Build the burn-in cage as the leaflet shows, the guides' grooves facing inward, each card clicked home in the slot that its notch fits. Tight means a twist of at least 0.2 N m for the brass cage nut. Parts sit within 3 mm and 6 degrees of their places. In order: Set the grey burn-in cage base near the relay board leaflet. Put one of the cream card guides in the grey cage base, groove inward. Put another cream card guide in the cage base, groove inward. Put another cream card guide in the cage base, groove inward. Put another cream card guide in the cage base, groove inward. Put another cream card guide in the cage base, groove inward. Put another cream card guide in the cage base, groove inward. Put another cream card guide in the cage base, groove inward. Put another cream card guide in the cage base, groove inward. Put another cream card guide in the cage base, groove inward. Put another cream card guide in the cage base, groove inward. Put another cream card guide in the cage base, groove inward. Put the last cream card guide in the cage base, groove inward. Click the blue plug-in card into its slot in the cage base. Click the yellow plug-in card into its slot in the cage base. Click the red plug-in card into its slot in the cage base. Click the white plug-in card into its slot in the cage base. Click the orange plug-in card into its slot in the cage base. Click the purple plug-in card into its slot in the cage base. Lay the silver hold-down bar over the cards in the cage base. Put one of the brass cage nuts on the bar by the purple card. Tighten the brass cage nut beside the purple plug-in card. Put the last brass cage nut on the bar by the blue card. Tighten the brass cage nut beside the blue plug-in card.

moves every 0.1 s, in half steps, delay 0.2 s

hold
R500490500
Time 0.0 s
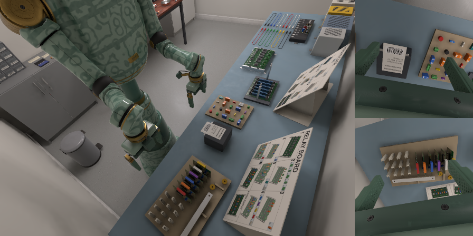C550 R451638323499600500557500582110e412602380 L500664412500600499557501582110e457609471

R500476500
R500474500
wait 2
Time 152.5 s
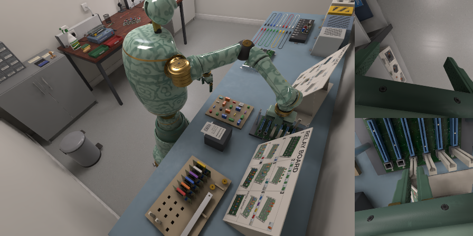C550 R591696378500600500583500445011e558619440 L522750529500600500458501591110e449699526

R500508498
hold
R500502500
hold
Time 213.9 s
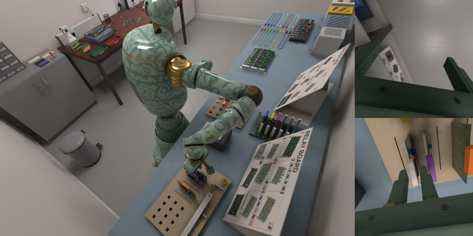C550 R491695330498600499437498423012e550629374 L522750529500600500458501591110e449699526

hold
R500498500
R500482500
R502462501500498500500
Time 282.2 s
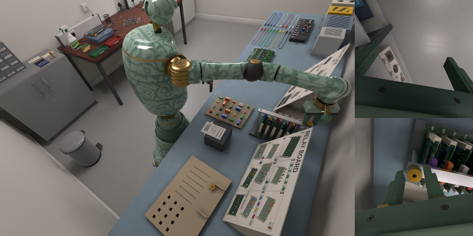C550 R623683372500600500400500492032e562627411 L522750529500600500458501591110e449699526

R498498500500390500500
R498498500500388500500
R500498500500388500500e501482496
R498500499500390502500
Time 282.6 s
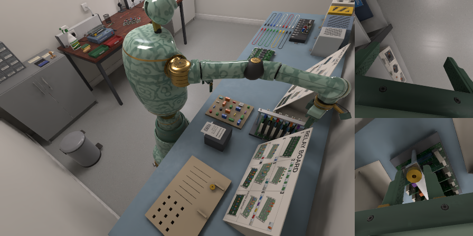C550 R623683372500600500438500421032e562625411 L522750529500600500458501591110e449699526

R498498500500390500500
R498500500500388500500
R500498500500388500500
R500498498500388502500
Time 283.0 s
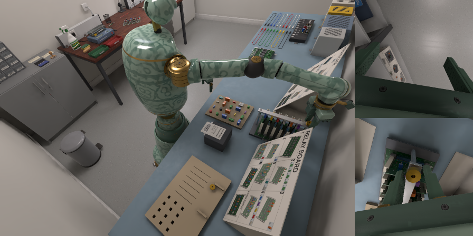C550 R623683373500600500515500401032e562621411 L522750529500600500458501591110e449698526

R498498499500390502500
R498500500500390500500
R499500502500396500500
R500498500500436500500
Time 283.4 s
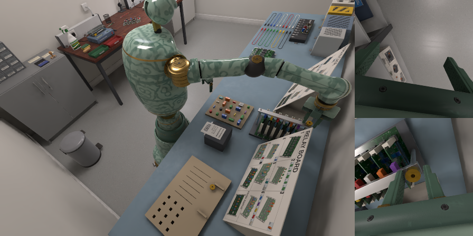C550 R623683372499600499588500452032e562619410 L522750529500600500458501591110e449698526

R500498498500476500500
hold
hold
R498498500500546500468
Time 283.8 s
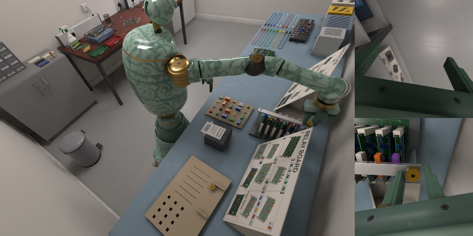C550 R623683372500600499596500470032e562618409 L522750529500600500458501591110e449698526

R498498500500592500500
R500498500500610500500
R502498500500612498500
R502498500500612498500
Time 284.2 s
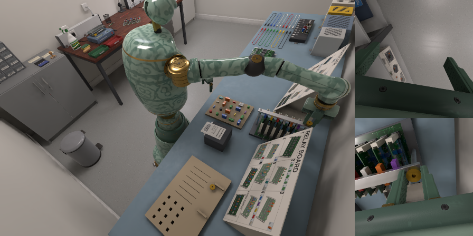C550 R623683372499600500568500426024e562620410 L522750529500600500458501591110e449698526

R502498500500610498500
R502498500500610498500
R502498500500612498500
R501498498500612498500
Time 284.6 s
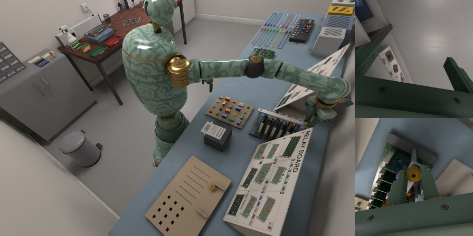C550 R623683373499600500482500402024e562623410 L522750529500600500458501591110e449698526

R501498498498610499500
R501498498498610499500
R501498498498612499500
R501498498498612499500
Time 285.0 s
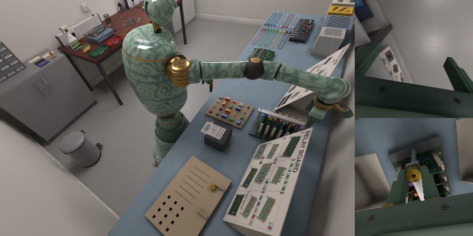C550 R623683373500600500416500446024e562625411 L522750529500600500458501591110e449698526

R501498498498612500500
R501498498498610500500
R501498498498610500500
R501498498498612500500
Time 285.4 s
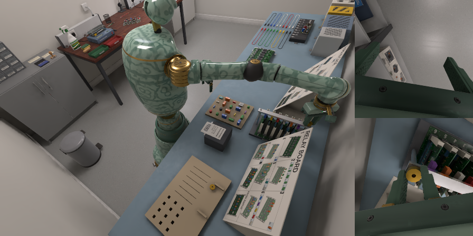C550 R623683373500600500403500525024e562628411 L522750529500600500458501591110e449698526

R501498498498612499500
R501498498500612498500e500500502
R501498498500612498500
R501498498500610498500
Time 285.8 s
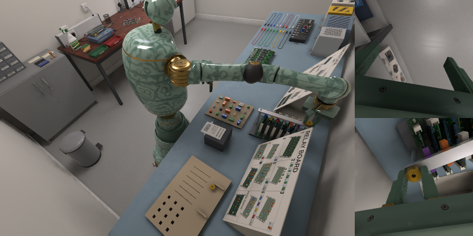C550 R623683373499600500453500588024e561629411 L522750529500600500458501591110e449698526

R500498498500610498500
R500498498498612499500
R500498500498612499500
R500498500498612500500
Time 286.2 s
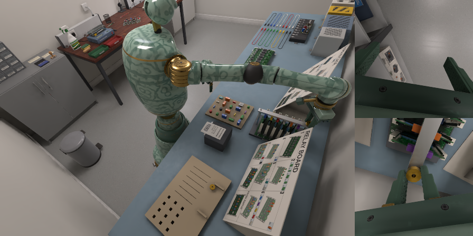C550 R623683372499600500533500595024e561630410 L522750529500600500458501591110e449699526

R500498500498604500500
R500498500500564500500
R500498500500524500500
hold
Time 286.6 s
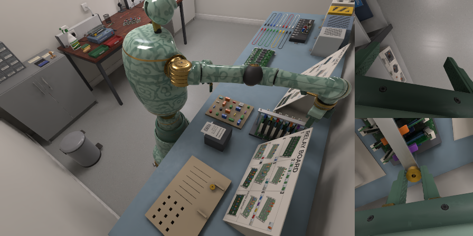C550 R623683372499600500579501561024e561632409 L522750529500600500458501591110e449699526

hold
R500498500498484500510
R500498502498462500508
R500498502500432500500
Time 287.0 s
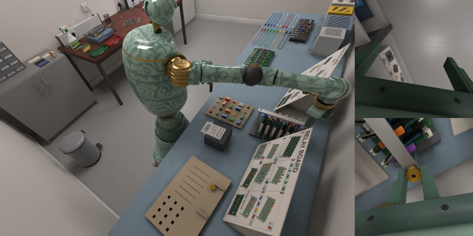C550 R623683372499600499578501562033e561632410 L522750529500600500458501591110e449699526

R498500500500408500500
R498500499500394500500
R500498500500392500500
R500498500500392500500
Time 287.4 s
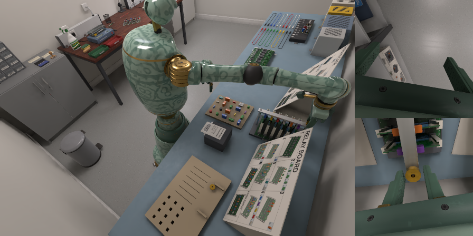C550 R623684373500600499517501598032e561631411 L522750529500600500458501591110e449699526

R498498500500392502500
R498498500498392500500
R498500499500392500500
R498500500500392500500
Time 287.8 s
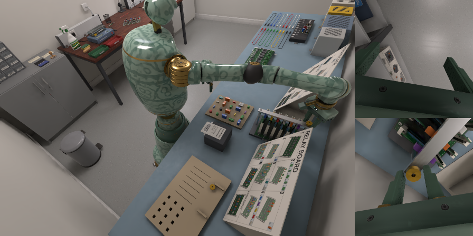C550 R623683373500600499442501581032e562629411 L522750529500600500458501591110e449699526

R500498500500392500500
R500498500500392500500
R498498500498392500500e504484501
R498500500498392500500
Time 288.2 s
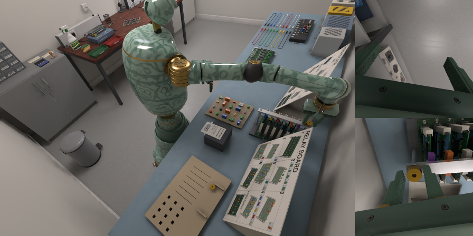C550 R623683372500600500401500515032e562628411 L522750529500600500458501591110e449699526

R498498500500392500500
R498500500500392502500
R500498498500392502500
R500498500500392500500
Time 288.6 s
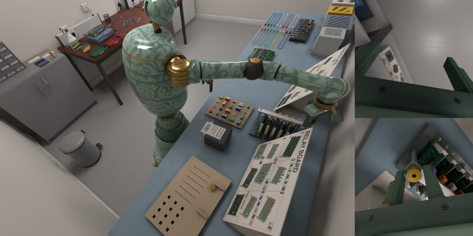C550 R623684373500600500415500448032e562625411 L522750529500600500458501591110e449698526

R498498500500392500500
R498498500500392500500
R500498500500392500500
R500500500500392500500
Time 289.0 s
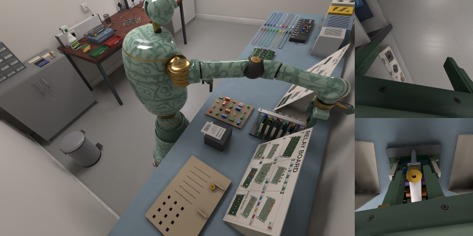C550 R623683373500600500488500401032e562623411 L522750529500600500458501591110e449698526

R498500500500392502500
R498498500500392502500
R500498498500392500500
R498498499502392500500
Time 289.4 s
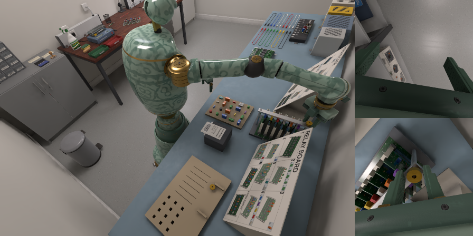C550 R623683373499600499563500422032e562621410 L522750529500600500458501591110e449698526

R498498500502398501500
R498500500500436500500
R500500500
hold
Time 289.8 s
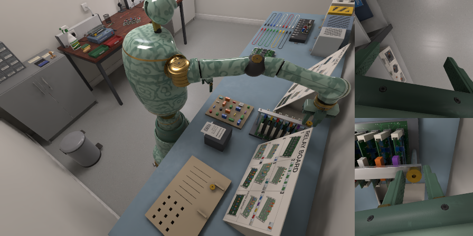C550 R623684372500600500595500470032e562619410 L522750529500600500458501591110e449698526

hold
R498498499500546500468
R498498499500592500500
R500500500500610500500
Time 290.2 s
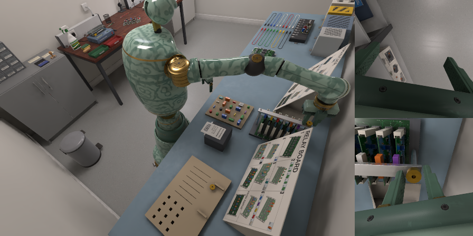C550 R623683372500600500586500450022e562619410 L522750529500600500458501591110e449698526

R500500500500610500500
R500500500500612500500
R500500500500612500500
R500500500500610498500
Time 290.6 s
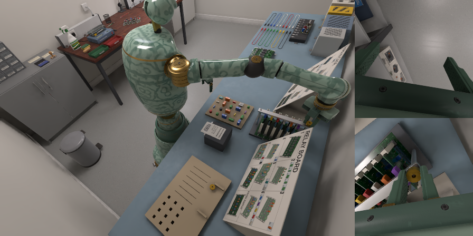C550 R623683372499600500522500402022e562622410 L522750529500600500458501591110e449698526

R500500500500610498500
R500500500500610500500
R500500500498612500500e499504502
R500500500498612500500
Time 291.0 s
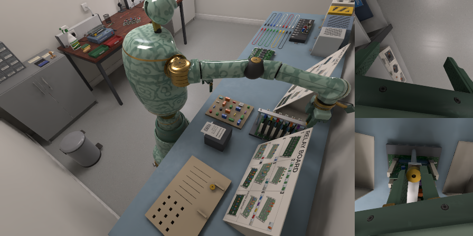C550 R623684372500600500444500417022e562624411 L522750529500600500458501591110e449698526

R500500500498612500500
R500498500498610500500
R500498500498610500500
R500498500498612500500
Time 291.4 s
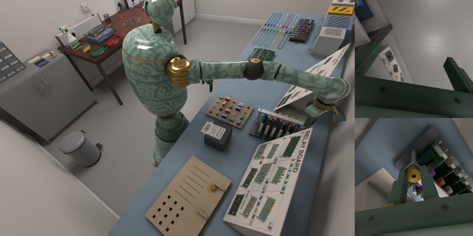C550 R623684372500600500401500485022e562626411 L522750529500600500458501591110e449698526

R500498500498612500500
R500498500498610500500
R500498500500610498500
R500498500500612498500
